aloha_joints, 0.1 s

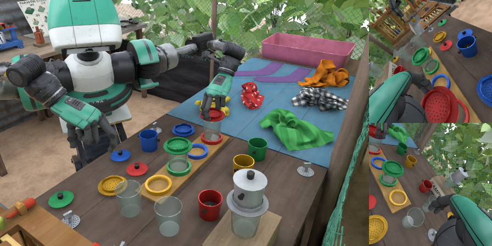R joints -38 134 78 96 121 -63 -11, 562 -83 224, 0 0 -100, 51 86 0, 81, tips 15 -1 125, 24 95 126, 6 96 126, -10 40 66, -21 39 59. L joints 98 109 -65 122 127 -74 -46, 397 353 130, -1 0 -100, -50 86 1, 68, tips 15 -4 124, 24 -86 126, 6 -88 125, -10 -43 56, -22 -42 51. Torso joints 100. Base. Camera 1230 -140 649, -78 36 -51, 42 91 -1
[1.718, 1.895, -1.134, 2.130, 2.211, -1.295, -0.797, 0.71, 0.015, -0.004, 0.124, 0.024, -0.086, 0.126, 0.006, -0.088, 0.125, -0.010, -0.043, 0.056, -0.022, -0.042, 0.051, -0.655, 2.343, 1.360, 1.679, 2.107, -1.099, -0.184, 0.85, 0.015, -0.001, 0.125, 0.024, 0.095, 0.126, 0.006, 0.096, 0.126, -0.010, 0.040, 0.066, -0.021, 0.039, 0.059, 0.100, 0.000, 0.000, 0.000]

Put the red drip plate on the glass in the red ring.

[1.706, 1.905, -1.157, 2.140, 2.204, -1.266, -0.814, 0.56, 0.016, -0.017, 0.124, 0.023, -0.079, 0.125, 0.006, -0.081, 0.124, -0.010, -0.043, 0.055, -0.022, -0.042, 0.051, -0.655, 2.342, 1.360, 1.679, 2.107, -1.099, -0.184, 0.85, 0.015, -0.002, 0.125, 0.024, 0.095, 0.125, 0.006, 0.096, 0.126, -0.010, 0.040, 0.065, -0.021, 0.039, 0.059, 0.100, 0.000, 0.000, 0.000]
